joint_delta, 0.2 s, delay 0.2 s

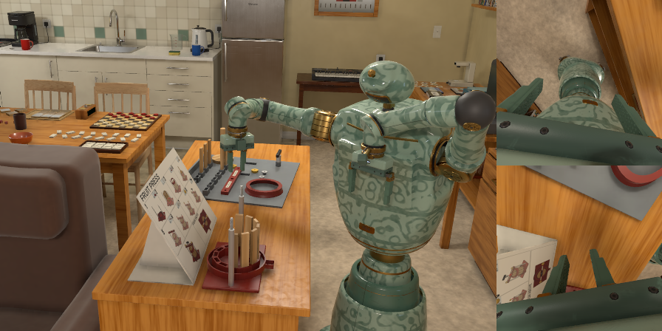R joints 116 95 -90 127 -127 126 100, 351 -428 183, 2 0 -100, -93 37 -2, 34. L joints 147 24 -105 136 148 -79 121, 287 72 226, 0 0 -100, 0 -100 0, 110. Torso joints 249. Base. Camera 1534 828 832, -66 -67 -35, -72 70 2

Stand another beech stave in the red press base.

R486624530386416561332500 L501500501499502499500500 B500500500
